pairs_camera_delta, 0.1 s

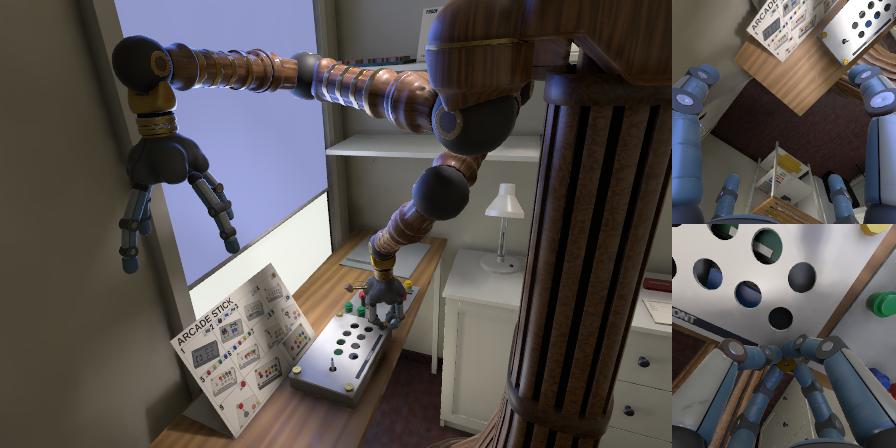R 160 323 1271, 7 92 39, 69 -33 65, 21, tips 0 -17 177, 18 -9 177, 7 24 179, -19 4 179. L -270 20 698, 7 92 39, 47 -38 80, 195, tips 0 110 179, 110 0 179, 0 -110 179, -110 0 179. Base. Camera 1722, -7 -92 -39

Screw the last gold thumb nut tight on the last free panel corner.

R: position x=+2 y=+2 z=+2 rotation rx=+0.0 ry=+1.0 rz=+0.5 grip=+3 thumb thumb_x=+0 thumb_y=-2 thumb_z=+0 index index_x=+2 index_y=+1 index_z=+0 middle middle_x=+1 middle_y=+2 middle_z=+0 ring ring_x=-2 ring_y=+1 ring_z=+0 | L: position x=+0 y=+0 z=+0 rotation rx=+0.0 ry=+0.0 rz=+0.1 | base forward=+0 left=+0 turn_left=+0.0
